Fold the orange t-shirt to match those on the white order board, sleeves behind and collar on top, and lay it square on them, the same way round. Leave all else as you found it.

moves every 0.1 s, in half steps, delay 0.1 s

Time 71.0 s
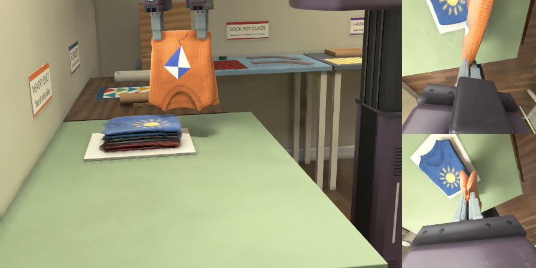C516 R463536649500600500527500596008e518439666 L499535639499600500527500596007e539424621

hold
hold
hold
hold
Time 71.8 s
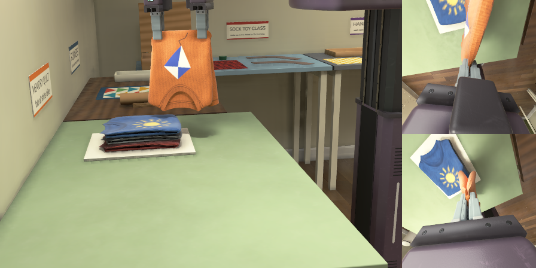C516 R463536649500600500527500596008e518439666 L499535639499600500527500596007e539424621

hold
hold
hold
hold
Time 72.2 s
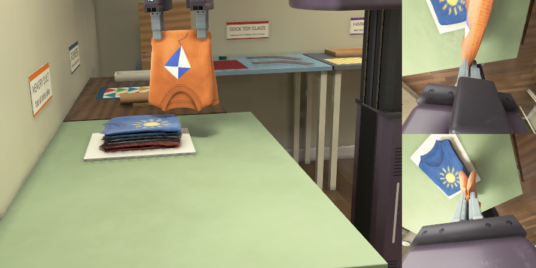C516 R463536649500600500527500596008e518439666 L499535639499600500527500596007e539424621

hold
hold
hold
hold
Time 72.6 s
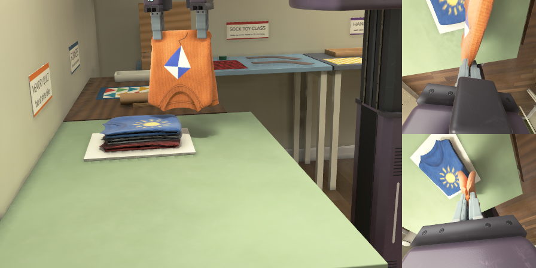C516 R463536649500600500527500596008e518439666 L499535639499600500527500596007e539424621

hold
hold
hold
hold
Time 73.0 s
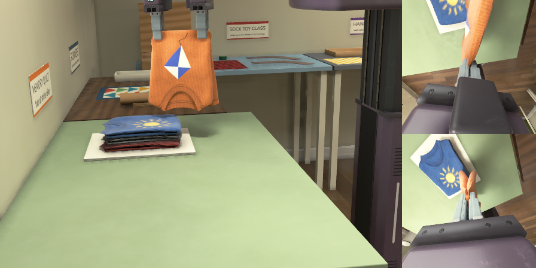C516 R463536649500600500527500596008e518439666 L499535639499600500527500596007e539424621

hold
hold
hold
hold
